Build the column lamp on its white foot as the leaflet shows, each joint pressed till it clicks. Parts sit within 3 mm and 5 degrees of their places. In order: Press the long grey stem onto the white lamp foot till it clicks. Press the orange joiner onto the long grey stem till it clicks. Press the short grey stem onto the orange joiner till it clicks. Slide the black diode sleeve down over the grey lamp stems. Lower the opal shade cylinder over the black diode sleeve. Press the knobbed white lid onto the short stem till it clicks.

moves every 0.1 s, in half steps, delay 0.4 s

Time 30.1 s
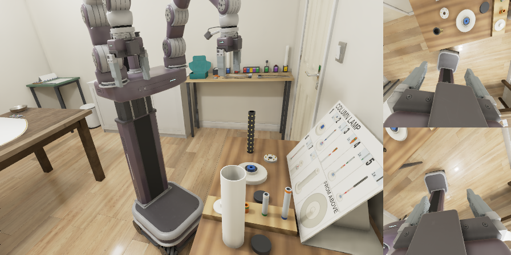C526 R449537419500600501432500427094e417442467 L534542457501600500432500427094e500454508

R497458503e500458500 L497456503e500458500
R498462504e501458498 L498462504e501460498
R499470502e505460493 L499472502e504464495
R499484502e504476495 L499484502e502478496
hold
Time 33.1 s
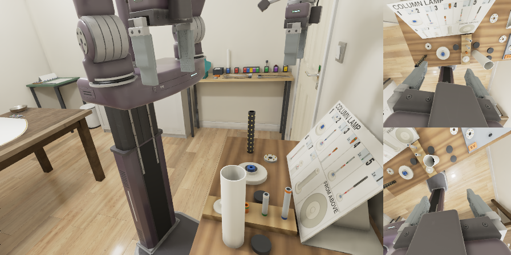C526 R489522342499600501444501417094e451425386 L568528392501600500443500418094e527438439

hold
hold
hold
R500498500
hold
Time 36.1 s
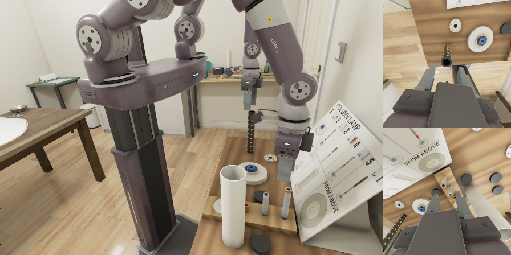C526 R554598358499600500444500417040e517482369 L556584457500600500443500418054e548458459

hold
hold
hold
hold
R496496500 L496498500
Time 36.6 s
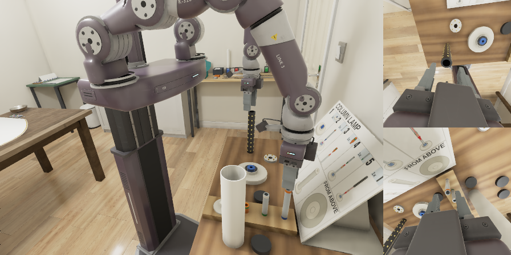C526 R555602358500600500444500417040e518486370 L556584457500600500443500418054e548458459

hold
R496498500
L496498498
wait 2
R496520498
R497542497
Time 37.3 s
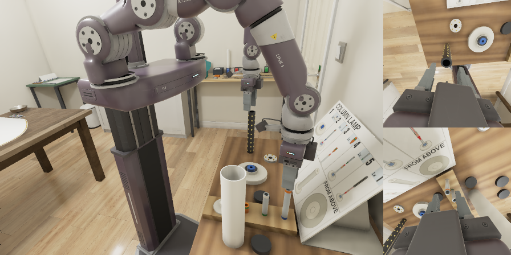C526 R555602358500600500444500417040e518486370 L556584457500600500443500418054e548458459

R497560497
R498564499
R497556501
R497538501
R498518499
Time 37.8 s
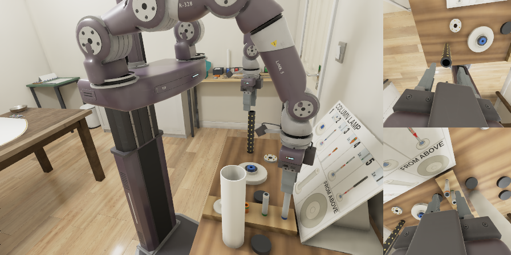C526 R555608357500600500444500417040e519493369 L556584456500600500443500418054e548458459

hold
hold
R496500500500500500460
hold
hold
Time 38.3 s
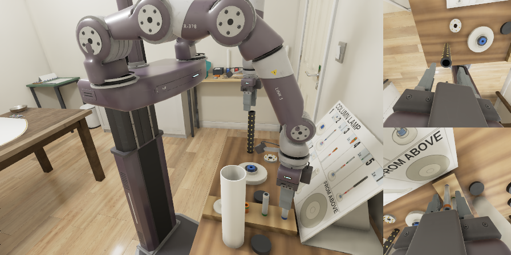C526 R555619357500600500444500417040e520502369 L556584456500600500443500418054e548458459

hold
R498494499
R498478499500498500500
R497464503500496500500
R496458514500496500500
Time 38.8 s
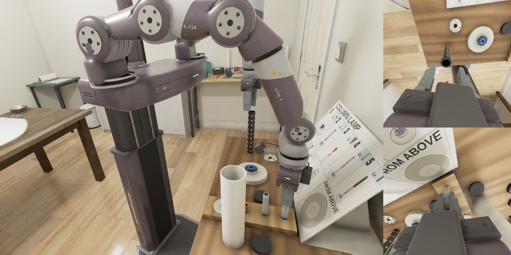C526 R555619357500600500444500417015e520502369 L556584456500600500443500418054e548458459

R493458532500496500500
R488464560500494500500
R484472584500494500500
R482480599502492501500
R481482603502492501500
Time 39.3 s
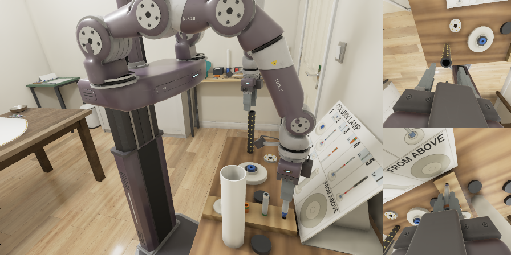C526 R555612359500600500446500416016e520493371 L556584456500600500443500418054e548458459

R480486604502492501500
R480486604502492501500
R480488604502492501500
R481490603502492501500
R481494596503492499500
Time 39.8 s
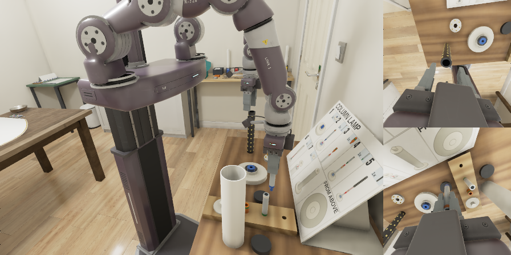C526 R551606380500600499450500413015e521486384 L556584456500600500443500418054e547458459

R484500584501494498500
R489510556500496500500
R493518527502496501500
R496514509
hold
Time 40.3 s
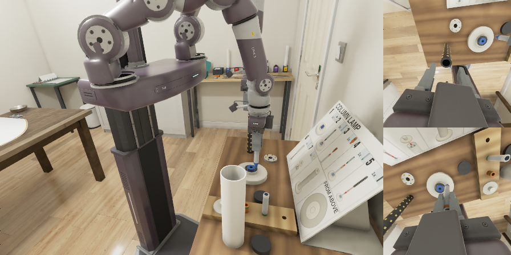C526 R547603407500600500457500410015e519482403 L556584456500600500443500418054e547458458

hold
hold
hold
hold
hold
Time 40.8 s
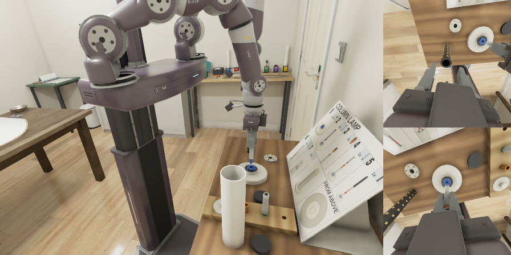C526 R546606414500600500459500409015e519485409 L556584456500600500443500418054e547458458

R498512499
R499524497
R499524497
R498518499
R497518501
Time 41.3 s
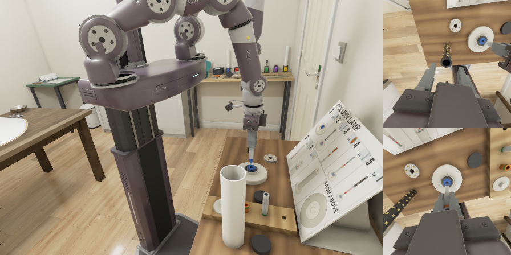C526 R546607414500600500459500409015e519485409 L556584456500600500443500418054e547458458

R497520501
R496520498
R498518499
R498520499
R496524498
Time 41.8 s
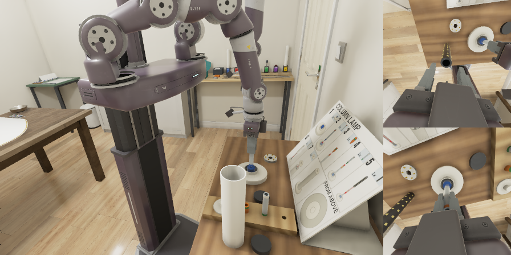C526 R546613414500600500459500409015e520490409 L556584456500600500443500418054e547458458

R496526498
hold
hold
R498512499 L503498499
R498500499
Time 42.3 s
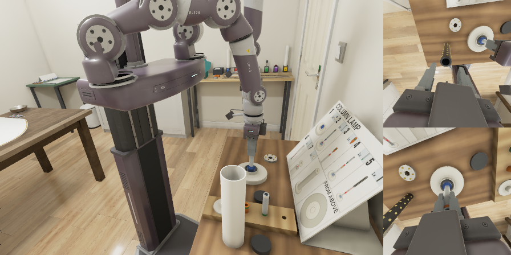C526 R546615414500600500459500409015e520493409 L555584456500600500443500418054e548458458

R498496499
hold
hold
R497496501501500498525
hold
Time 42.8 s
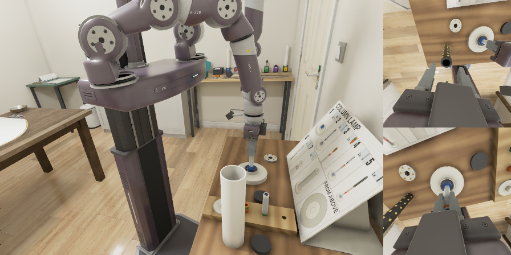C526 R546615414499600500459500409015e520492409 L556584456500600500443500418054e547458459

hold
hold
hold
hold
R496498498
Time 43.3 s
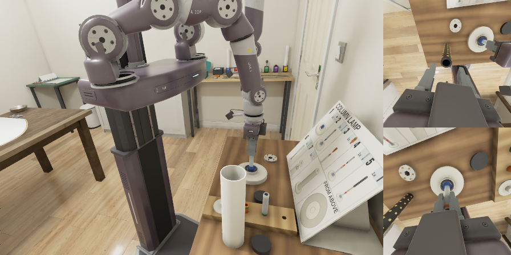C526 R546615414500600500459500409015e520492409 L556584456500600500443500418054e547457459

hold
R498496499
R496476498500494500500
R495452496500486500500
R494430484500480500500
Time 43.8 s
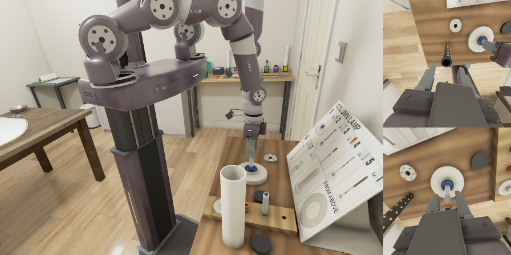C526 R546614414500600500459500409040e520492409 L556584457500600500443500418054e547457459

R485422468498474499500
R475438440498470499500
R466462414499468502500
R463492398499468502500
R461514392499468502500
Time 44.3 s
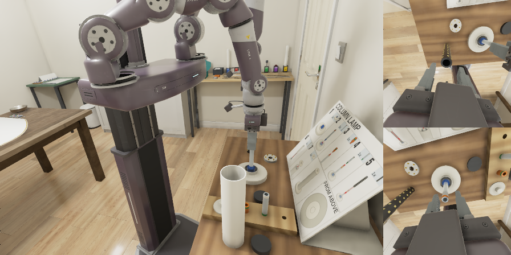C526 R546603412500600500470500405040e518484408 L556584457500600500443500418054e547458458

R461528392497466501500
R461532392498466499500
R461536397498468499500
R464538405497470501500
R474538433497476501500
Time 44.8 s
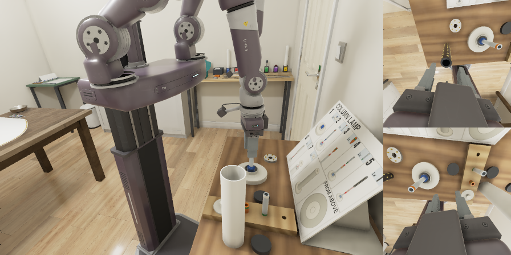C526 R536600386500600500502500400040e516475388 L556584456500600500443500418054e547458459

R483534463498484499500
R491520485500492500500
R497508497
hold
hold
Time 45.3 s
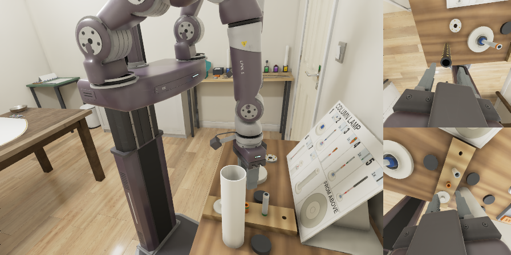C526 R529608367500600500525500403040e516481372 L556584456500600500443500418054e547458459

hold
R498518499
R497540501
R497560501
R499570502
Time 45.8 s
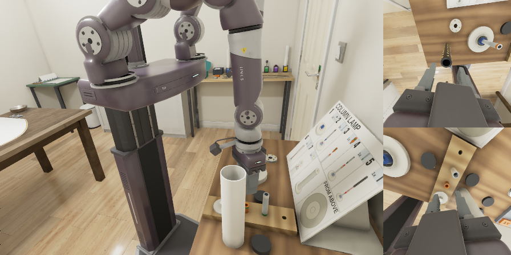C526 R529610366500600500527500404040e516484370 L556584456500600500443500418054e547458459

R497568501
R497560501
R497548501499500497500
R498536499
R498518499
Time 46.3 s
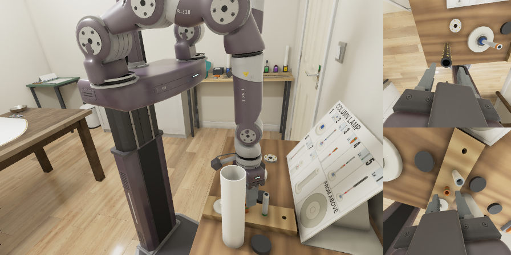C526 R529624366499600500527501404040e518496370 L556584456500600500443500418054e547458459

hold
hold
R497498501500500500460
hold
hold
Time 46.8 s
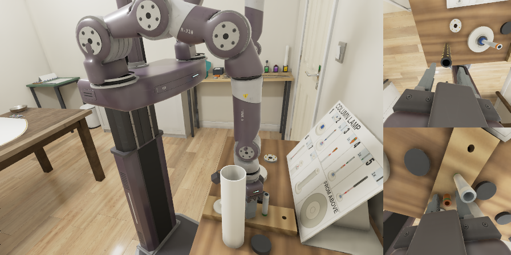C526 R529634366500600500527500404040e518507370 L556584456500600500443500418054e547458459

hold
R498496499
R498480499500502500500
R499462502500504500500
R503448514500508500500
R508442532500510500500
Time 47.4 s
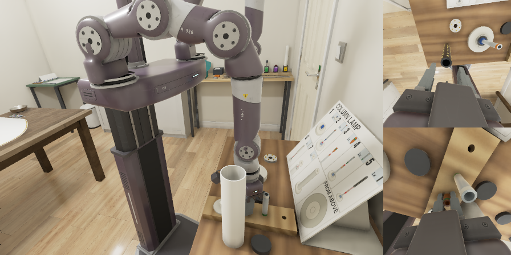C526 R529634366500600500527500404018e518507370 L556584456500600500443500418054e547458459

R517438553500512500500
R524434573500514500500
R528434583500516500500
R529436586501516503500
R527440585501514503500
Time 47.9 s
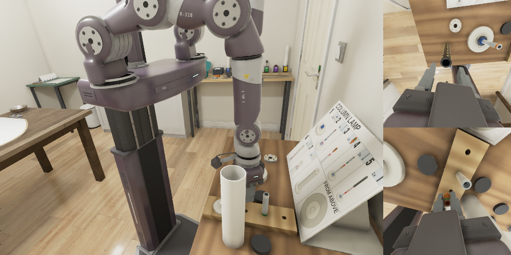C526 R530622371501600500521500402018e519497373 L556584456500600500443500418054e547458459

R528440588502514501500
R528440588503516499500
R528442588503516499500
R525450580502514501500
R523462568502512501500
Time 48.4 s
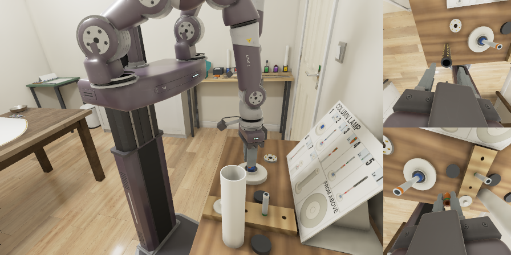C526 R539604394500600499506499400018e518480394 L556584456500600500443500418054e547458459

R516484546500508500500
R507504525500506500500
R501510509
hold
hold
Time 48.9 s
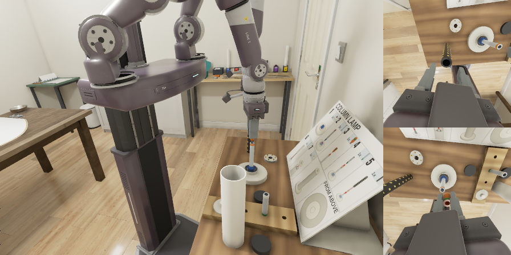C526 R546594412500600500494500400018e515473406 L556584457500600500443500418054e547458459

hold
hold
hold
hold
R498508499
R498516499
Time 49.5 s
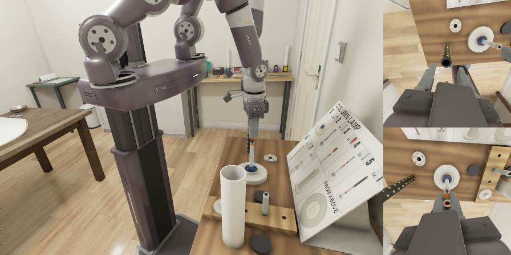C526 R546595414500600500493500400018e515475408 L556584457500600500443500418054e547458459

R497520501
R496518500
R498518499501500498500
R498518499
R496520498
R498520499
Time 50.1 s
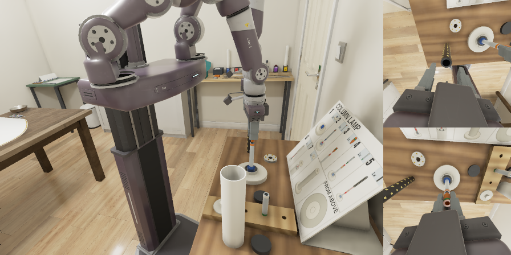C526 R546598414500600499493499400018e516478408 L556584456500600500443500418054e547458458

R498518499
R498524499
hold
hold
hold
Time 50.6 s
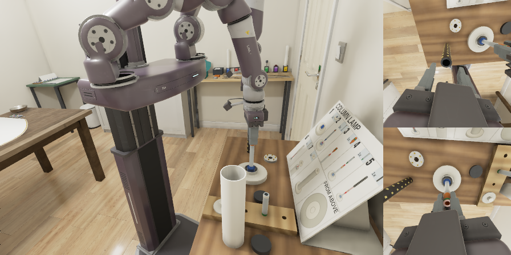C526 R546603414500600500493500400018e518482408 L556584457500600500443500418054e548458458

R498510499
R498498499
R498496499
hold
hold
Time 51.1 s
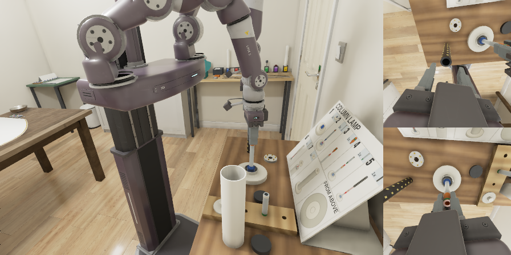C526 R546603414500600500493500400018e518482408 L556584457500600500443500418054e548458458

R498496499500500500522
R498496499500500500500
hold
hold
R496494498
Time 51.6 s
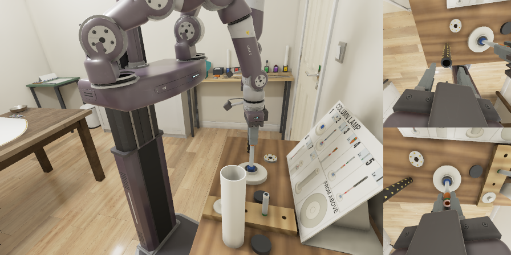C526 R546603414500600500493500400018e517482408 L556584456500600500443500418054e547458459

R496478498
R496462494
R495462472
R493474443
R492492416
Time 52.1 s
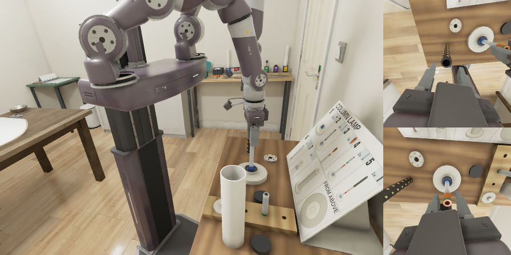C526 R546602414500600500493500400040e517481408 L556584456500600500443500418054e547458459

R490508398
R491520392
R490526394
R489528396
R489530396
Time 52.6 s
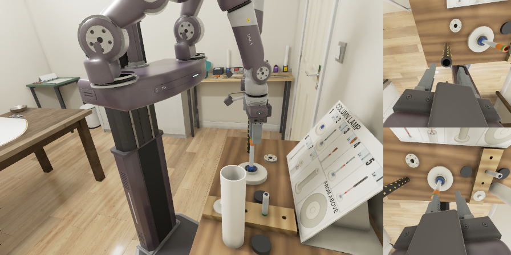C526 R546595404500600500493500400040e516474400 L556584457500600500443500418054e547458458

R490532400
R490534409
R491534438
R494530467
R498518488
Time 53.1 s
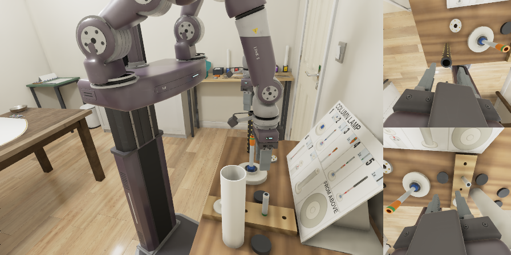C526 R544602376500600501493501400040e517480380 L556584457500600500443500418054e547458459

R499506497
hold
hold
hold
R498520499
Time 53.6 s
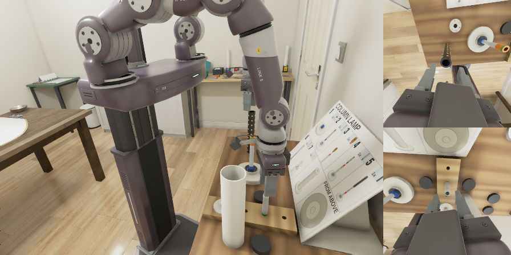C526 R542610362500600501493501400040e517488370 L556584456500600500443500418054e547458459

R496542500
R496556500
R498558499
R498550499
R498536499
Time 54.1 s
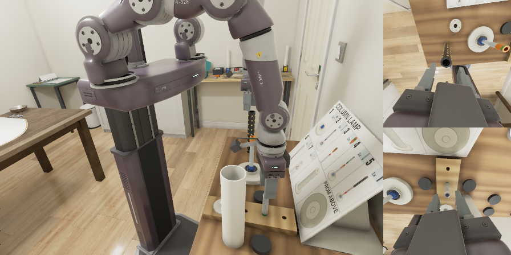C526 R542613362500600500493500400040e517489370 L556584456500600500443500418054e547458459

R498518499
hold
hold
R497498501498500499460
hold
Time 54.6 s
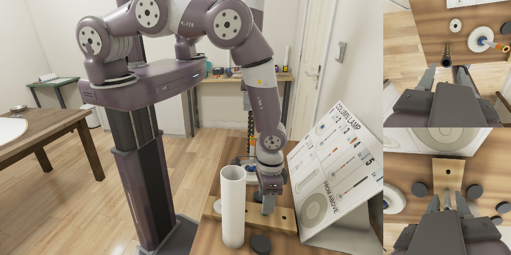C526 R542626362500600500493500400040e519503369 L556584456500600500443500418054e547458459

hold
hold
R498496499
R498480499
R497462501
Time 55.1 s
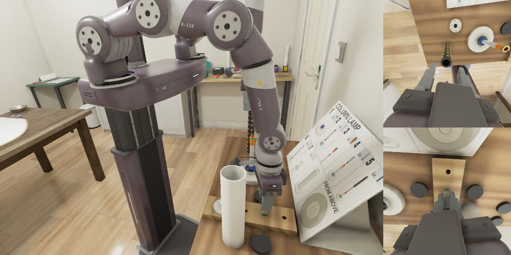C526 R542626362500600499493499400015e519503370 L556584456500600500443500418054e547458459

R498448506
R499438513
R500426530
R501420550502500501500
R502424568
R502430577
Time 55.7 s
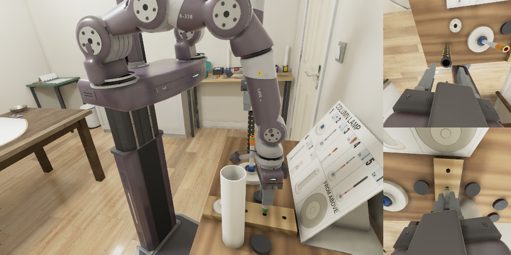C526 R542618363501600499493499400015e518493371 L556584456500600500443500418054e547458459

R504436584
R505440587
R504444588
R504446588
R503448590
